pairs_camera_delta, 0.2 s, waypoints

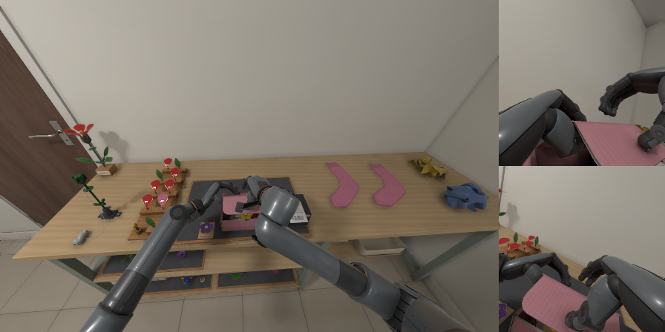R -6 109 591, -29 56 78, -6 -82 56, 60, tips 19 9 124, 27 86 124, 6 86 124, -16 86 121. L -50 110 653, 91 18 37, -3 92 -38, 6, tips 11 -29 123, 24 -49 121, 6 -54 123, -13 -57 121. Base. Camera 638, 0 -79 -61

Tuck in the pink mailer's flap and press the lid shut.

R: position x=+11 y=+8 z=+27 rotation rx=-2.0 ry=+0.3 rz=-0.4 grip=+2 thumb thumb_x=-3 thumb_y=-1 thumb_z=+0 index index_x=+0 index_y=-2 index_z=+0 middle middle_x=+0 middle_y=-1 middle_z=+0 ring ring_x=+0 ring_y=+0 ring_z=+0 | L: position x=+0 y=+1 z=+0 rotation rx=+3.0 ry=+2.8 rz=+2.1 grip=-6 thumb thumb_x=+8 thumb_y=-29 thumb_z=-11 index index_x=+0 index_y=+3 index_z=-1 middle middle_x=+0 middle_y=+10 middle_z=-5 ring ring_x=+0 ring_y=+6 ring_z=-3 | base forward=+0 left=+0 turn_left=+0.0
